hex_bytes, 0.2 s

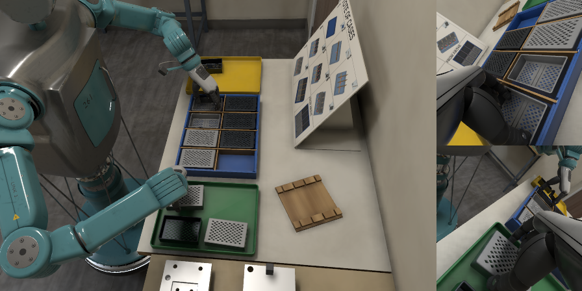R -172 797 502, -1 100 0, 3 0 100, 43, tips 15 7 124, 15 86 125, 6 44 75. L -102 801 854, -2 100 -1, -83 -1 56, 42, tips 15 -7 125, 15 -84 126, 6 -43 75. Base. Camera 826, -6 76 64, 100 8 0

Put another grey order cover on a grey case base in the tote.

800800800800800800B788068367FF8057C87FF8008007D88008008008008008009B18017F27F98008067FF800800800800800800
